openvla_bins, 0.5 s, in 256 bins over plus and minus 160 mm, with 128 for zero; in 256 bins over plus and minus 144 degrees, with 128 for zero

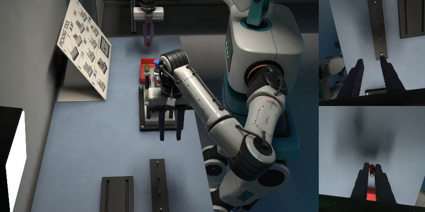R -50 -290 1735, -2 76 65, 100 -2 6, 14. L 32 87 1128, -2 76 65, -100 3 -6, 38. Base. Camera 981, 2 -76 -65

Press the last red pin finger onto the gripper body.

138 147 37 128 128 128 0 128 128 128 128 128 128 75 128 128 128
